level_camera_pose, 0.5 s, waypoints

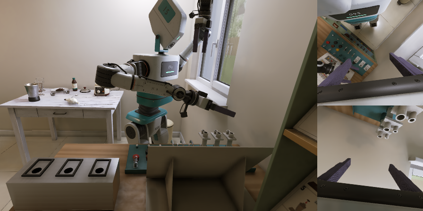R 329 265 744, 92 34 20, -25 9 96, 128. L 246 -7 1023, 0 100 0, 59 0 81, 128. Base. Camera 539, 2 33 94, 100 -5 0
R582566436592534520475509596128 L561498506500600500559500581128 B500500500

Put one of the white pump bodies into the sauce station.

R588575442575563521509459591128 L562498506500600500559500581128
